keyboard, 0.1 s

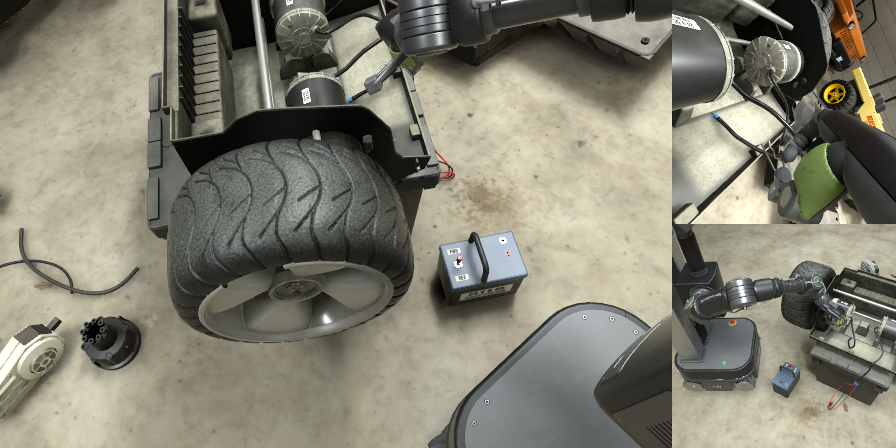R 47 616 616, 23 96 15, -41 -5 91, 2, tips 18 36 98, 22 59 96, 7 50 65, -12 47 59, -26 44 54. Camera 1119, -9 88 47, 99 10 0

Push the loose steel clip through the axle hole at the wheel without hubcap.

> d3 r12 s6 i3 q3 l2 x2
